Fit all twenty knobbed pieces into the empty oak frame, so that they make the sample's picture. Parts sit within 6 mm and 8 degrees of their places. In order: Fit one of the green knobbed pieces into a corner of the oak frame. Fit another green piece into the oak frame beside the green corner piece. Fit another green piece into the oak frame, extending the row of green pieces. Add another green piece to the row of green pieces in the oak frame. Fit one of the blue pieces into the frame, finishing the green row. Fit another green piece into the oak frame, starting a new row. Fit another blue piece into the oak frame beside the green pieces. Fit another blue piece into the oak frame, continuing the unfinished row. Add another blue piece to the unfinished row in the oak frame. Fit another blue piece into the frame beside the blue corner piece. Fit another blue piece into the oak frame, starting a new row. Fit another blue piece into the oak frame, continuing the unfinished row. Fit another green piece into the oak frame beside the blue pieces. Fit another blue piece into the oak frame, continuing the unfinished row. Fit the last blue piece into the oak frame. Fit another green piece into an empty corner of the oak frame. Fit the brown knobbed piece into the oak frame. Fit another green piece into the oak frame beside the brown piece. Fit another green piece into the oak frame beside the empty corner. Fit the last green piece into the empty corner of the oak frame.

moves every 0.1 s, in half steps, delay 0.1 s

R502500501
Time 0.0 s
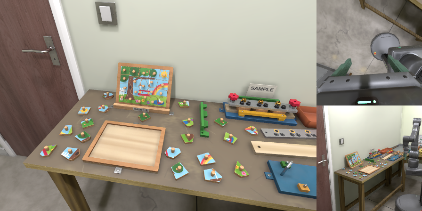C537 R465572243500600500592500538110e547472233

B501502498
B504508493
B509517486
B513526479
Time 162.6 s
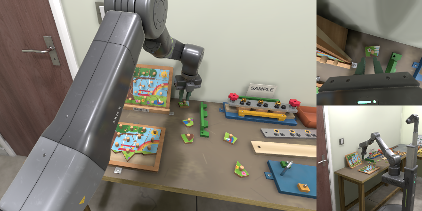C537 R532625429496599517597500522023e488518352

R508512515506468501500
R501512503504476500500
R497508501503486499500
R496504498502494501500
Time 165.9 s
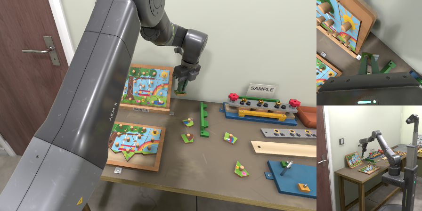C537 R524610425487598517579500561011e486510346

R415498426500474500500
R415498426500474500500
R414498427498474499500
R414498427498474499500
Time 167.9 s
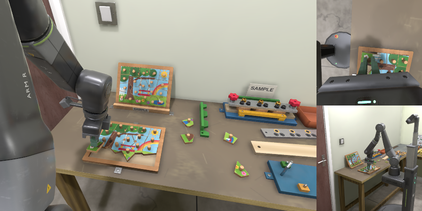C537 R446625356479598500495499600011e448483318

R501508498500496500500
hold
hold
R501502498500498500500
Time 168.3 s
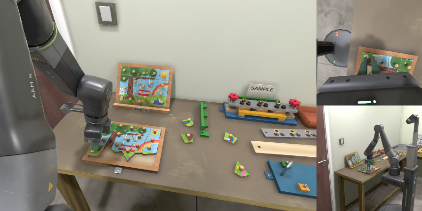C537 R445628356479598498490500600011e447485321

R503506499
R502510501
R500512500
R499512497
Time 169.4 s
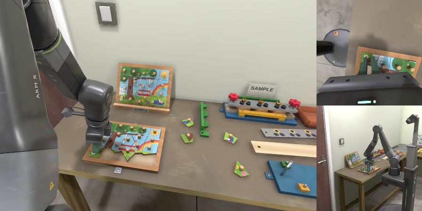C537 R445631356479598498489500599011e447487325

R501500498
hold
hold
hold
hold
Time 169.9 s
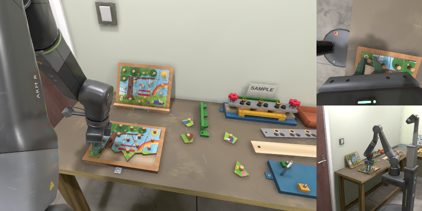C537 R446631356479598498489500599024e447487325

R501482498
R503466499500502500500
R511466501501512498500
R522474505502522496500
R543486509500530496500
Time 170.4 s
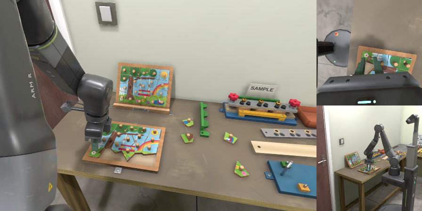C537 R446627357480598498491500600024e448484320

R565494514498534495500
R585500518498534495500
R597500522498534495500
R603500523498534495500
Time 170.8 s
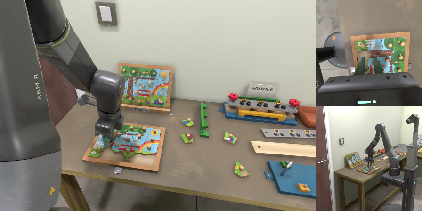C537 R457624359483599502514500599024e454483319

R606500522499534493500
R604500521499534493500
R603498523498534495500
R603498523498534495500
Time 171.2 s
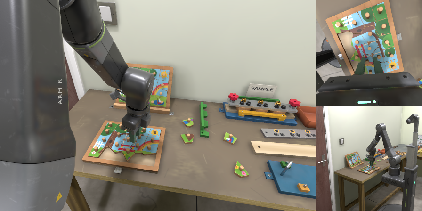C537 R482625365488599505542500591024e465486322

R604500521497534494500
R602500520497534494500
R602500520497534494500
R601498519496534495500
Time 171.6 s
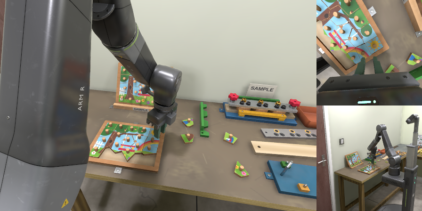C537 R505625370493600505564500577024e476490326

R596498519496534495500
R579500517497534496500
R560504511497534496500
R536510505496534495500
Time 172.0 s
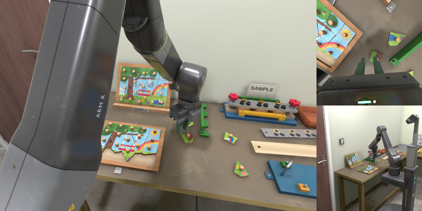C537 R525625375497600503581501558024e486495329

R517516502496532495500
R504514500497524496500
R501508498498514499500
R499504497498506499500
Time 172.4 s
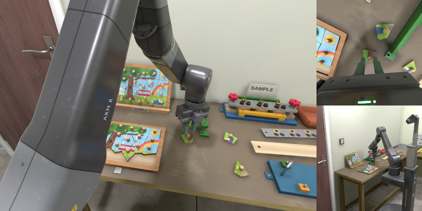C537 R531627376499600501592500540024e488498332

hold
hold
hold
R498510499
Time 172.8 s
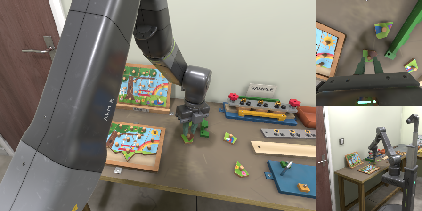C537 R531628376500600500593500536024e489499333

R498522499
R496524498
R496518498
R498510499
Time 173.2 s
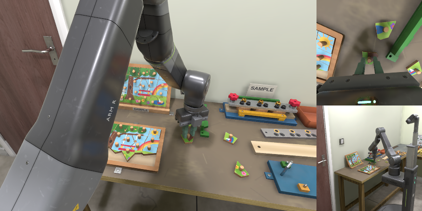C537 R531632376500600500593500536024e490501335

hold
hold
R499498497500502500477
hold
R498498499
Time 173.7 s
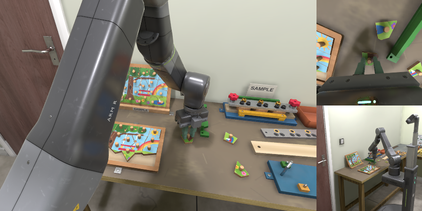C537 R531634376500600500594500535024e490502335

hold
hold
hold
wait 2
R498478499500498500500
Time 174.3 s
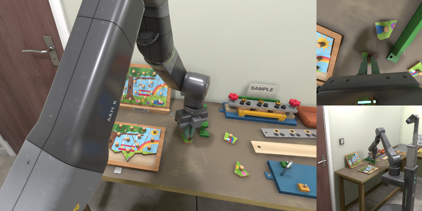C537 R531634376500600500594500535011e490502336

R496460498500496500500
R488450493502488501500
R475454491500480500500
R453468486500474500500
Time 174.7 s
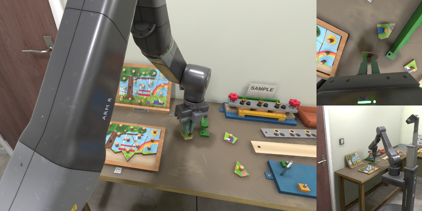C537 R529626375500600500591500541011e488498332

R432486480500470500500
R412494474500468500500
R400498470500466500500
R394498469500468500500
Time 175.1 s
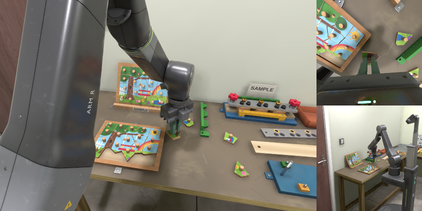C537 R513623371500600500580500561011e479491327

R394498469500468500500
R394498469500468500500
R395500467499468502500
R397500468499468502500
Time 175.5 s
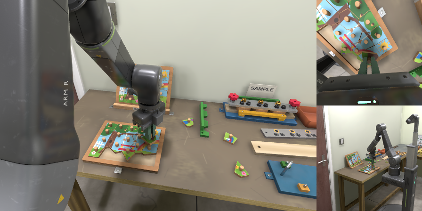C537 R493623365501600500565499576011e466486322

R397498468502468501500
R397498468502468501500
R400500470499468502500
R416504476499468502500
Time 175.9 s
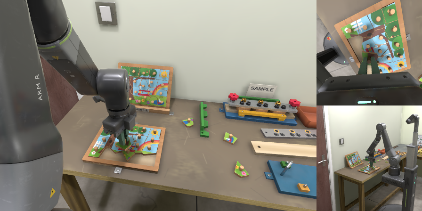C537 R468623357501600500542499591011e454482317

R435508482499468502500
R461516488499468502500
R480522494500470500500
R492520498502478501500
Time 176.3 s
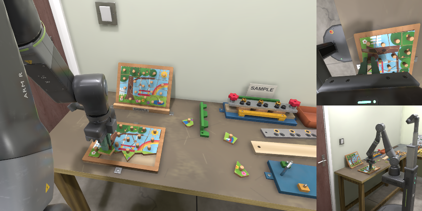C537 R456625354500600500519500598011e446482316

R499514497502486501500
R501506498500494500500
R501500498500498500500
hold
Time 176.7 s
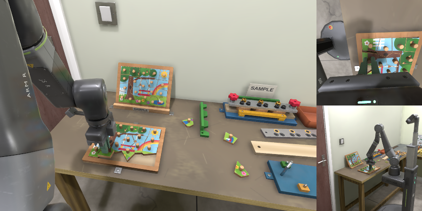C537 R456628354500600500510500600011e445484319

hold
R500502500
R503506499
R503510499
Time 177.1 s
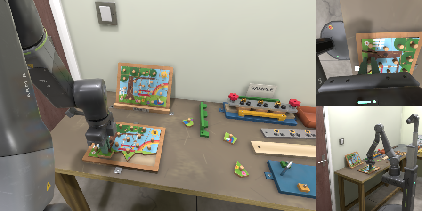C537 R456628354500600500509500600011e445484319

R501514498
R498514499
R496510498
hold
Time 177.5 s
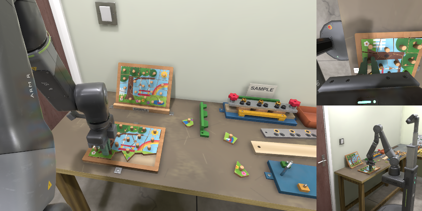C537 R456631354500600500509500600011e445486322

hold
hold
R501500498500500500513
hold
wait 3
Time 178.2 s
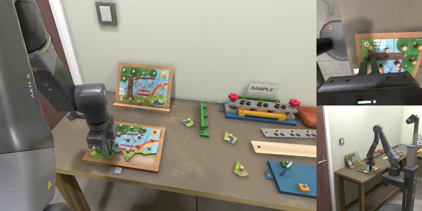C537 R456632353500600500509500600011e444486323

hold
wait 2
R500482500
R503466499
R508464498
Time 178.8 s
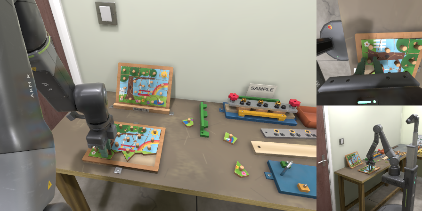C537 R456631353500600500509500600024e445485322

R521472495
R540484494
R558494492
R578500489
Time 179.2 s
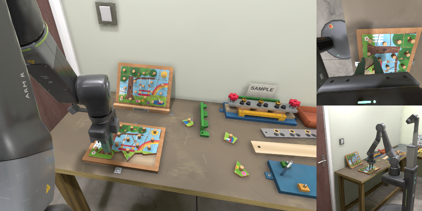C537 R460624353500600500509500600024e448482315

R592500488500498500500
R600500487
R602500486
R602498486
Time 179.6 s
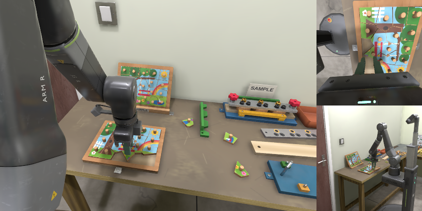C537 R476625351499600500509500600024e459482316

R604498487
R604500487
R604500487
R602498486
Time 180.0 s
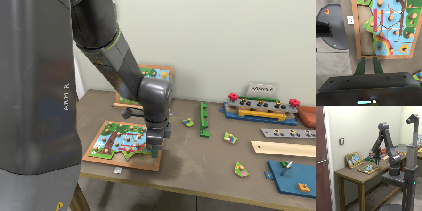C537 R501625348499600500509500600024e472484316

R602500486
R602500486
R604498487499498497500
R602498486
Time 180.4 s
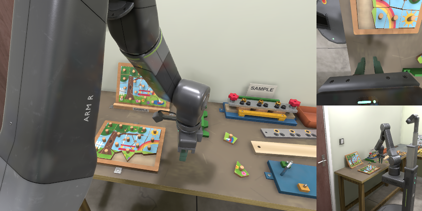C537 R521625346499600501509500600024e485487316

R602500486
R602500486
R601498485
R595498487
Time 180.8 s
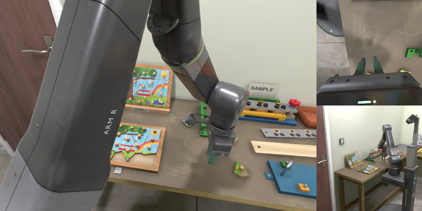C537 R544625343500600500508500600024e498492315

R587498489
R571500490
R552502491
R531508494
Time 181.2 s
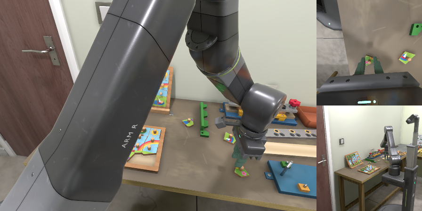C537 R566625341499600500508500600024e508498315

R514516499
R504514500
R501510498
hold
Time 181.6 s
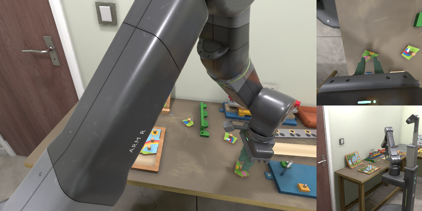C537 R570628340500600500508500600024e512501315

hold
hold
hold
R496510500
R496522500
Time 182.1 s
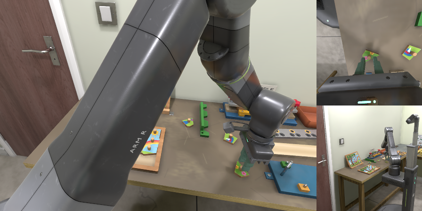C537 R570628340500600500508500600024e513501315

R498524499
R498518499
R496510498
R496502498
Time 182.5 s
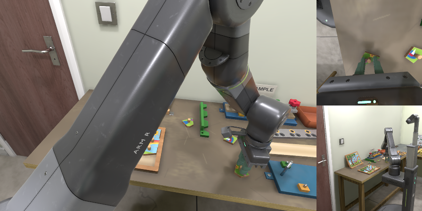C537 R570633340500600500508500600024e515504317

hold
R499498497500500500477
hold
R498498499
hold
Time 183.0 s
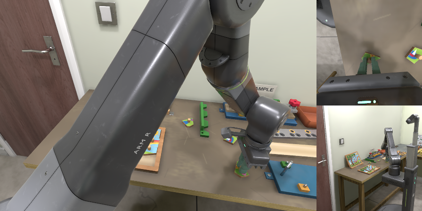C537 R570634340500600500508500600012e515504317

hold
hold
R498478499
R496460498500502500500
R491450500500512500500
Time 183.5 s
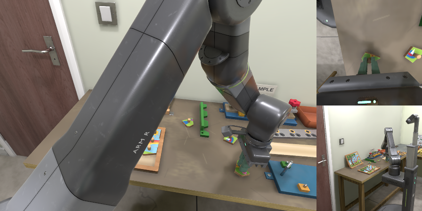C537 R570631340500600500508500600011e514503317

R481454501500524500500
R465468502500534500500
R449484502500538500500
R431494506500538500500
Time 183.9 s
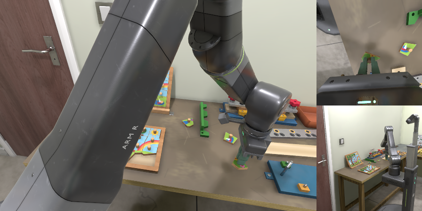C537 R565623341500600500527500596011e508497314

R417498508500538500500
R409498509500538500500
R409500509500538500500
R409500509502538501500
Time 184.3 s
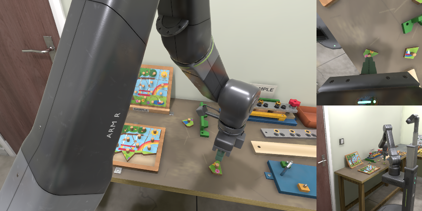C537 R547623342501600500554500584000e498492314

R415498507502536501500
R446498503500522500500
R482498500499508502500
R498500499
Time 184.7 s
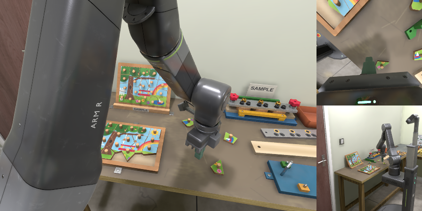C537 R533623344501600500570499572000e489488314

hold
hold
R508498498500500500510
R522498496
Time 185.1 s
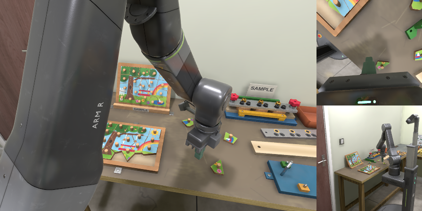C537 R534623344500600500570500571000e490488314

R544500494
R560500493500500500504
R565502493
R557508494501500498504
